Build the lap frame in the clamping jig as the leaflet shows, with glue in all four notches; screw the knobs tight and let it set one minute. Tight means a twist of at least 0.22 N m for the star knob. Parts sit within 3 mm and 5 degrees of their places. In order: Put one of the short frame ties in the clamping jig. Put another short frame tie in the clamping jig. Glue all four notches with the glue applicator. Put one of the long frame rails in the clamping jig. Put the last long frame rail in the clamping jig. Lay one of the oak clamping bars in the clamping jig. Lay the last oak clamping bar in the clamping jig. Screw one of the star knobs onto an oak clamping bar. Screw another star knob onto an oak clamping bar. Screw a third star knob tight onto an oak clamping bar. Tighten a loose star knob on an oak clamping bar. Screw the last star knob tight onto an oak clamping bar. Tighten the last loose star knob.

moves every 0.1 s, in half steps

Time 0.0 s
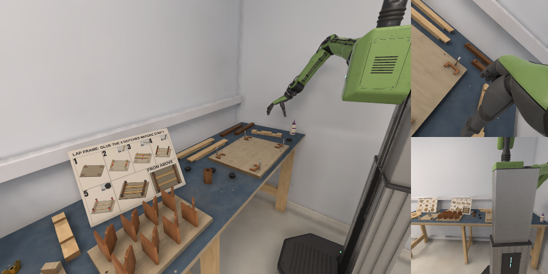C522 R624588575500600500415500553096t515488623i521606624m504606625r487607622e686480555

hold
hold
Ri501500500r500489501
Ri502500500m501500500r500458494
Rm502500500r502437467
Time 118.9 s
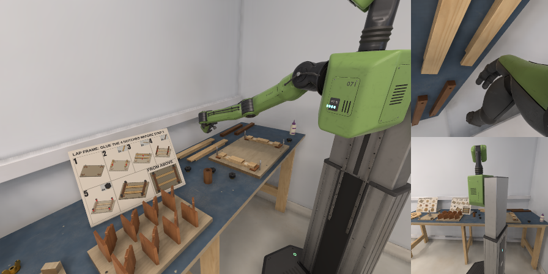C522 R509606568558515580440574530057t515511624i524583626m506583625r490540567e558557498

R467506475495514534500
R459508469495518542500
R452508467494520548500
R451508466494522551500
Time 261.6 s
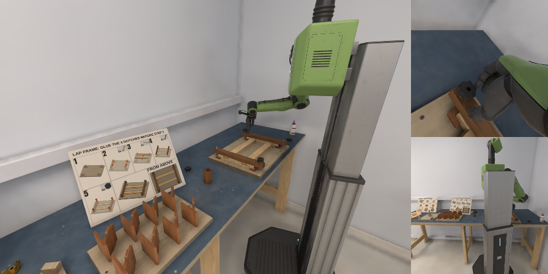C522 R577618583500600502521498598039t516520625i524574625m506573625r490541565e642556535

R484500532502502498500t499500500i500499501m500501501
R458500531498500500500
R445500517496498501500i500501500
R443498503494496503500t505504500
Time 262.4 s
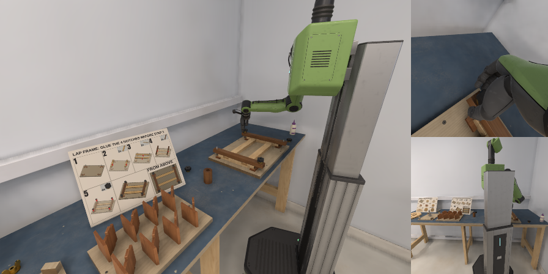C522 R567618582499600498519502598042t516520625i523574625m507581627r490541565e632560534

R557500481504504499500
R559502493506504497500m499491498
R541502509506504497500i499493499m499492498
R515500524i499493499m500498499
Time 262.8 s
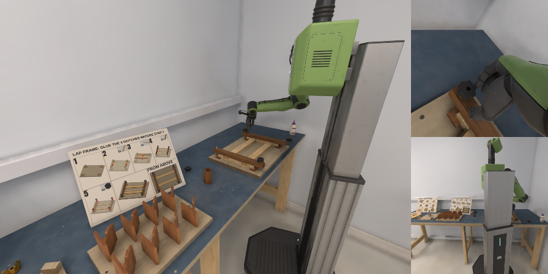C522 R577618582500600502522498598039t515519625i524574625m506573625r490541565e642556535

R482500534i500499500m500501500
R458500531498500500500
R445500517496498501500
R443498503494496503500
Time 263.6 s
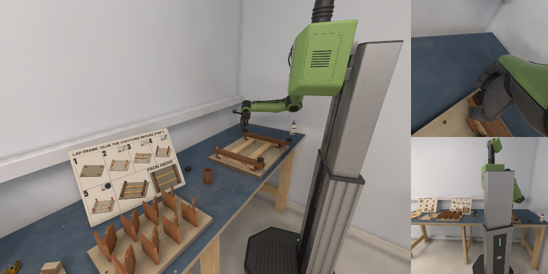C522 R567618582498600498519502598042t516520624i524574625m507581626r490541565e632560534

R557500481504504497500t499499500
R560502491504504497500m499490499
R541502495m499491499
Ri498493499m500498500
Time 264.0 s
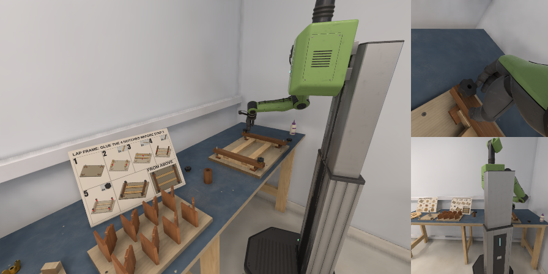C522 R577618581500600501521499598040t515519624i524575626m506573625r490541565e642556534

R500498500500500500500i500498500m500501500
hold
R499500504
R502500514502502498500m500501500
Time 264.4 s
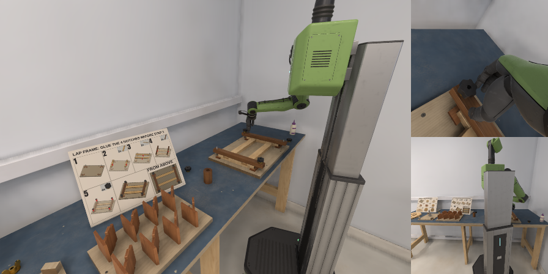C522 R577618581500600501521499598039t515519624i524574626m506574625r490541565e642556534

R501500526504502499500
R482500532i500501500
R460500529498500500500
R445500517496498501500
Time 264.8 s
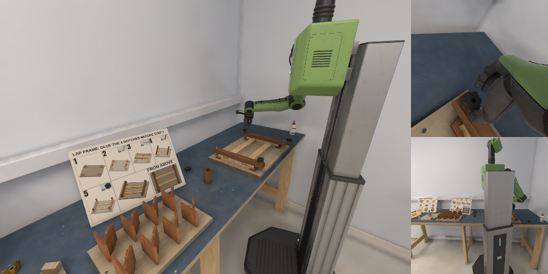C522 R572618587501600501522499598046t509514624i524574626m506575625r490541565e637557536

R441498503494496503500t506504501
R459498487494496503500t507508500
R485500474t503504500
R518500466t500501500
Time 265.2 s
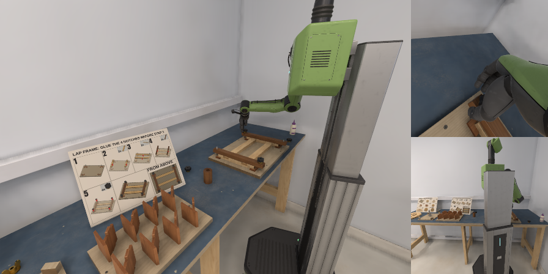C522 R565618585499600497520503598039t516520624i524574626m506575625r490541565e630560534

R543500467502502500500
R557500481504504499500t499499500
R559502495506504497500m499491499
R543502510506504497500i498493500m499491499
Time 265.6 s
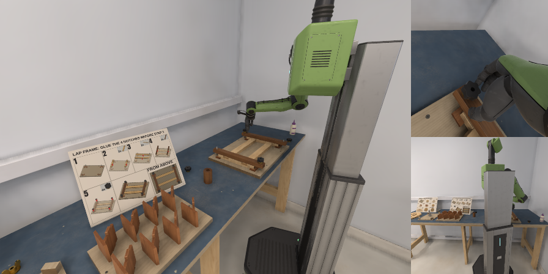C522 R576618581500600501521499598041t515519624i524577626m506575625r490541565e640557534

R517500524i498493499m500498500
R484500532i500499500
R458500531498500500500m500502500
R443500517494498501500
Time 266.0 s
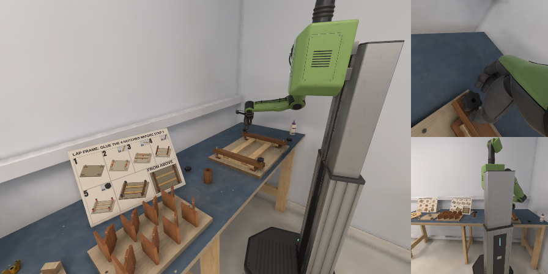C522 R572618587501600501522499598046t509513624i524574626m506574625r490541565e637557536

R441498503494496503500t505504500
R459498487494496503500t506508500
R487500474t502504500
R518500466t500501500
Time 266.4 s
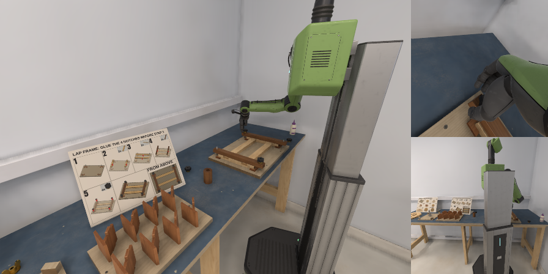C522 R565618584499600497520503598039t516520624i524574626m506575625r490541565e630560534

R542500469502502500500
R557500481504504499500
R559502493506504497500t500499500m499491499
R543502510506504497500i498494499m500492498
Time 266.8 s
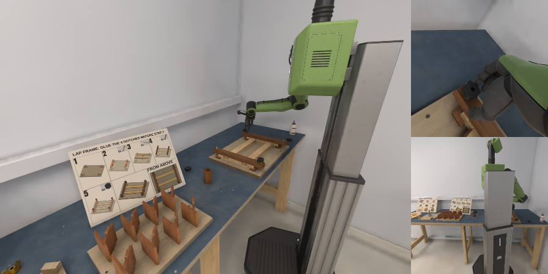C522 R576618581500600501521499598041t515520624i524576626m506574625r490541565e640557534

R515500524504502497500i498493499m500498500
R484500534i499499500m500501500
R458500531498500500500
R443500517496498501500
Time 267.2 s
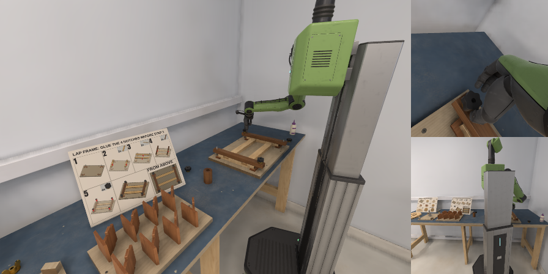C522 R572619587501600501522499598046t509513624i523574626m506574625r490541565e637557536

R441496503494496503500t505505500i501500500
R459498487494496503500t506508500
R485500472496498503500t502504500
R518500466t500501500
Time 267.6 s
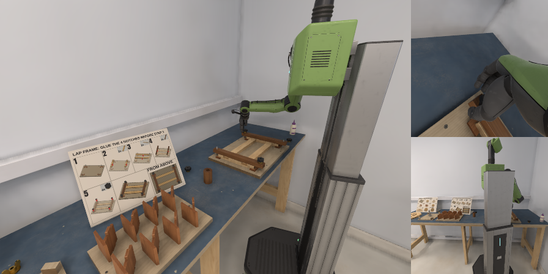C522 R565618583499600497519503598039t516520624i524574626m506574625r490541565e630560534

R542500469502502500500t499499500
R557500481504504497500
R559502493504504497500m499491499
R543502510506504497500i498494499m499492498
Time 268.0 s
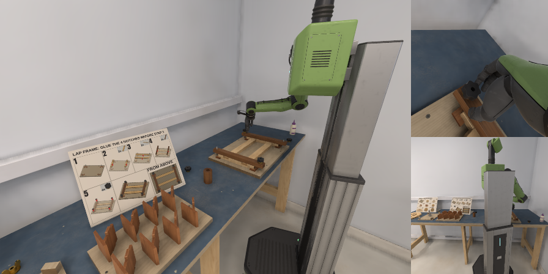C522 R576618581500600501521499598041t515519624i525577626m506574625r490541565e640557534

R517500524i498494499m500498500
R484500534i499499500m500501500
R458502531498500500500
R445500517496498501500
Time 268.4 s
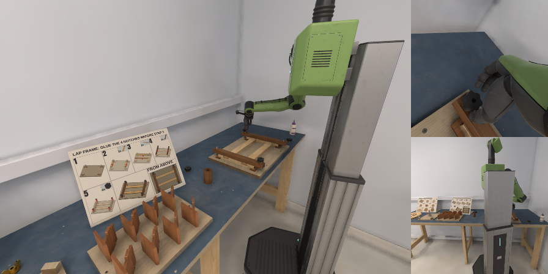C522 R572619587501600501522499598046t509513624i523574625m506574625r490541565e637557536

R447496503496496503500t505505500
R483498490498498502500t506508500
R523500479500502500500
R531498482t500501500
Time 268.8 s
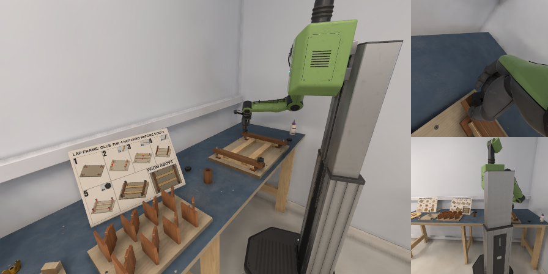C522 R570619584500600500521500598039t516520624i523574625m506574625r490541565e634558535

R515498492
Rt499499500
hold
hold
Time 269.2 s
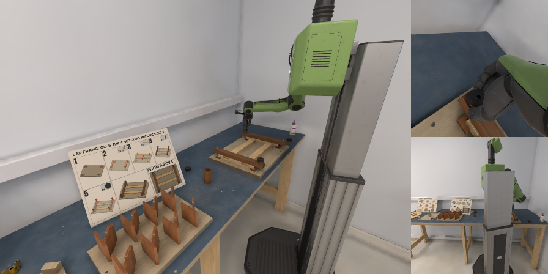C522 R571618584500600500521500598040t515519624i523574625m506574625r490541565e636558535

hold
hold
R502500500
hold
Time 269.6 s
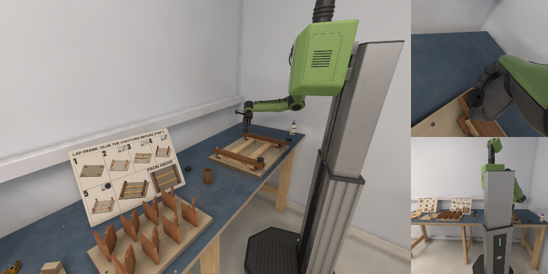C522 R571618584500600500521500598040t515519624i523574625m506574625r490541565e636558535

hold
hold
hold
R500496498
R500484500e500484500
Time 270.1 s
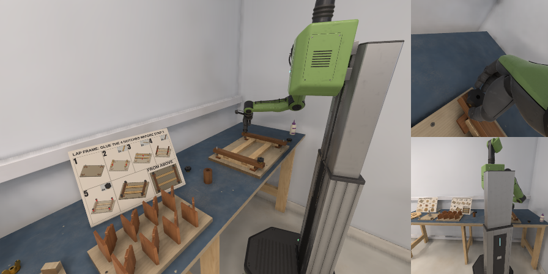C522 R571618584500600500521500598040t515519624i523574625m506574625r490541565e636558535

R500474500e500472500
R500472500e500472500
R500484498
hold
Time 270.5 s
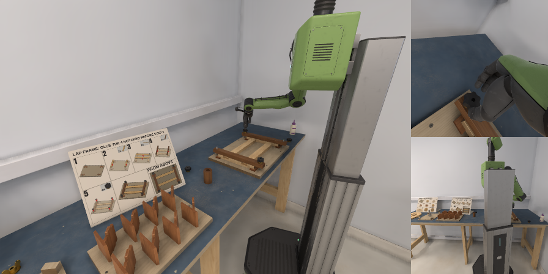C522 R571613584500600500521500598040t515519624i523574625m506574625r490541565e636553534

hold
hold
R500500500
R500498500t500498500i500503500m500502500
R496484499502492498500t500496500i500505500m500504500
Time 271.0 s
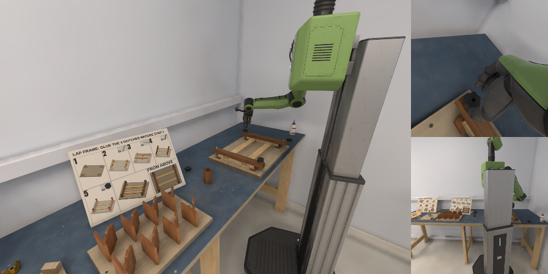C522 R571614584500600500521500598041t515519624i523575625m506575625r490541565e636553535

R488466500506482499500t500496500m500504500
R482460500506472497500
R478464497506466497500
R484478496504474499500
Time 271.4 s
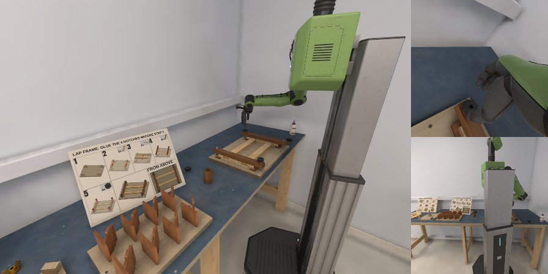C522 R568606584501600504503496600049t515515624i523579625m506579625r490541565e639550537

hold
hold
hold
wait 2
B500500503
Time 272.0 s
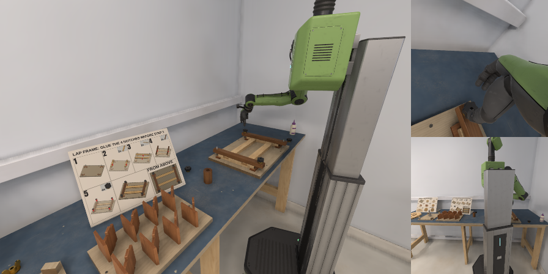C522 R567605584501600505498495600049t515515624i523579625m506579625r490541565e639550537

B500500511
B500500522
R496498499 B500500533
B500500542
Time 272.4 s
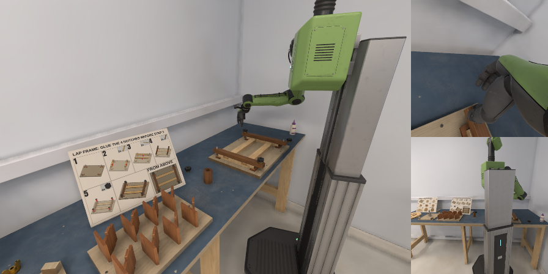C522 R559605581501600505493495600049t515515624i523579625m506579625r490541565e634550538

B500500550
R498500498 B500500557
B500500565
B500500571
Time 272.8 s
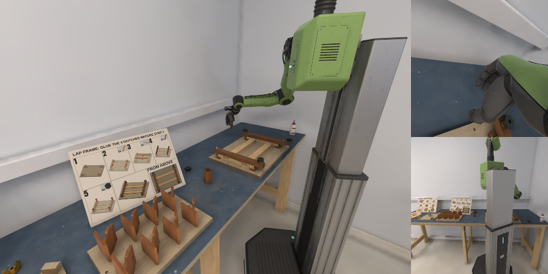C522 R537605569500600505476495597049t515515624i523579625m506579625r490541565e617550540

B500500575
B500500579
B500500582
B500500583
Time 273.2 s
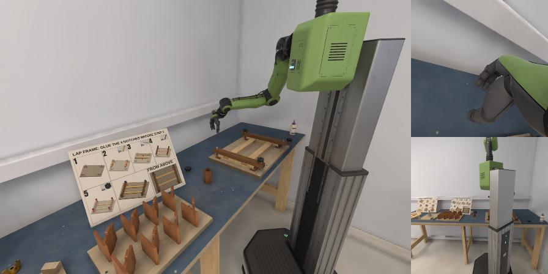C522 R509605547499600505455495589049t515515624i523579625m506579625r490541565e595550537

B500500583
B500500582
B500500579
B500500576
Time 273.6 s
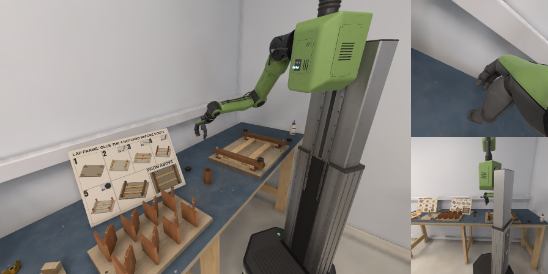C522 R487605519498600505435495576049t515515624i523579625m506579625r490541565e573550529

B500500571
B500500565
B500500558
B500500550
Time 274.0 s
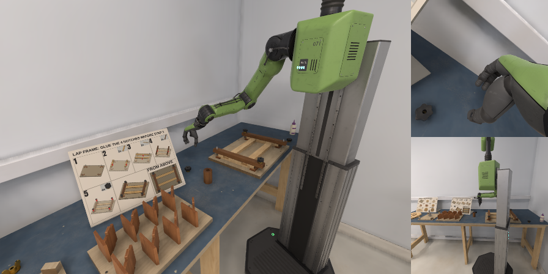C522 R476605495497600504422495563049t515515624i523579625m506579625r490541565e556550519

B500500541
B500500532
R501500502 B500500523
B500500513
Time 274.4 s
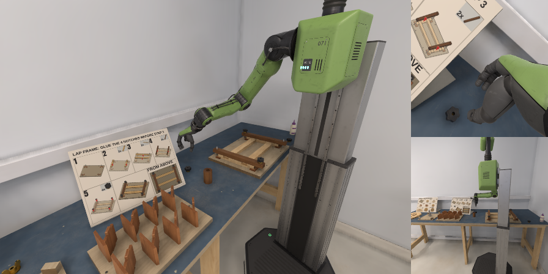C522 R470605477496600504415495553049t515515624i523579625m506579625r490541565e549550512

R502500504
hold
hold
hold
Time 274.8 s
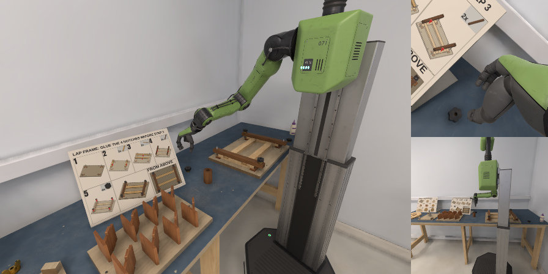C522 R470605476496600504415495552049t515515624i523579625m506579625r490541565e548550512

hold
R500520500499496498500
R501542502498492496500
R504556503496490495500
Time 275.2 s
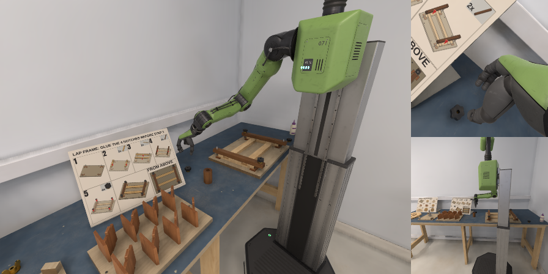C522 R470609477497600503413496550049t515515624i523579625m506579625r490541565e549551511

R503558501496488495500
R503552501496490497500
R502538499496492497500
R503520501
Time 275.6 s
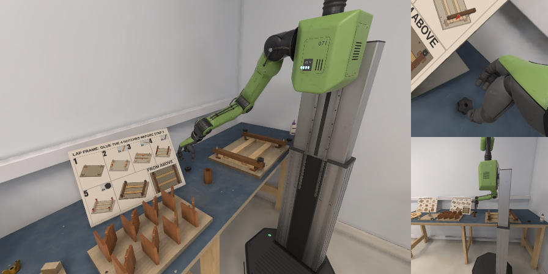C522 R471620477500600500410500544049t515515624i523579625m506579625r490541565e552553509

R501506502500498500500
R500500500
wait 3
R499498498
hold
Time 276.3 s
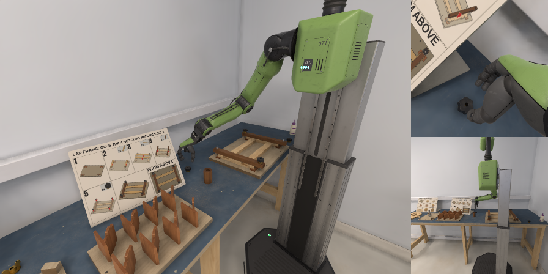C522 R471621477500600500410500543049t515515624i523579625m506579625r490541565e552554509

hold
hold
R499504498
R500518500e500518500
R502534499e501536502
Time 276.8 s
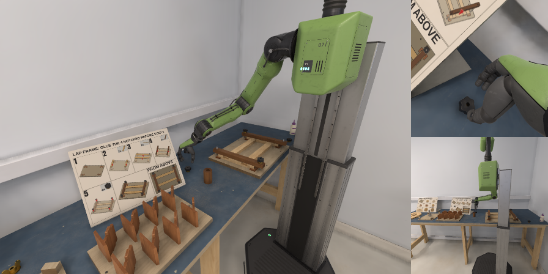C522 R471624477500600500410500543049t515515624i523579625m506579625r490541565e552555508

R502548499e500546500
R499550498e501548497
R499546498e500546500
R502534499e501536502
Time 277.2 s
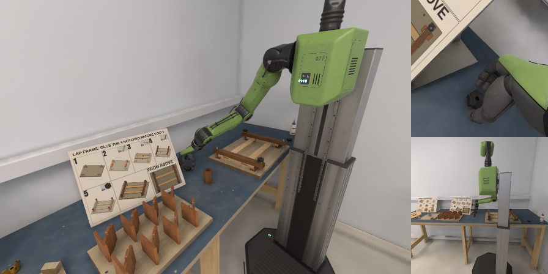C522 R471634476500600500410500543049t515515624i523579625m506579625r490541565e552565508

hold
R500502500
hold
hold
hold
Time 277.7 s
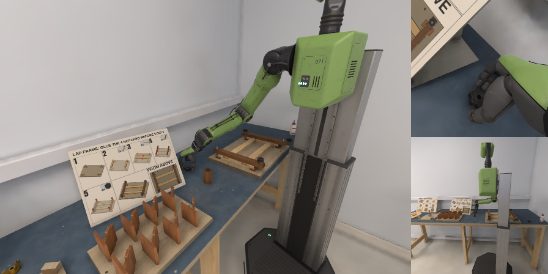C522 R471635476500600500410500543049t515515624i523579625m506579625r490541565e552567508

Rt500506500i500495500m500495500
hold
Rt500506500i500495500m500495500
Rt500505500i500495500m500495500
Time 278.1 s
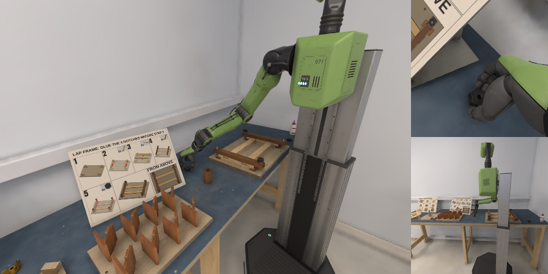C522 R471635476500600500410500543037t515521624i523573625m506573625r490541565e552567508

Rt500504500i500495500m500495500
Rt500504500i500495500m500495500
Rt500499500i500495500m500501500
Rt501506499i500498499m500498499
